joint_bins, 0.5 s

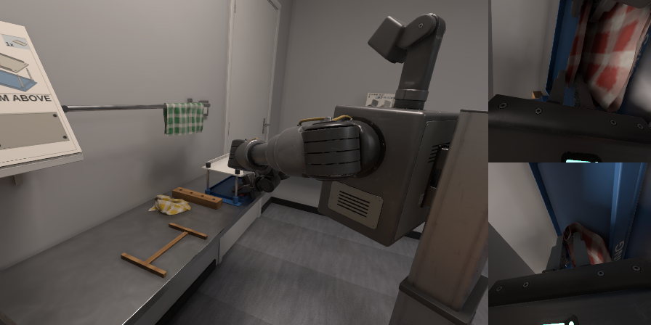R joints 76 22 -115 70 7 -11 7, 745 -66 34, 68 58 -45, -40 -22 -89, 14. L joints 75 -5 -108 65 -55 -70 81, 698 19 33, 87 21 -44, -39 -22 -89, 15. Torso joints 707. Base. Camera -193 667 487, 76 -58 -28, -59 -81 7

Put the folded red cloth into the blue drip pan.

128 128 128 126 128 130 128 34 127 130 130 131 125 126 129 36 128 128 128 128
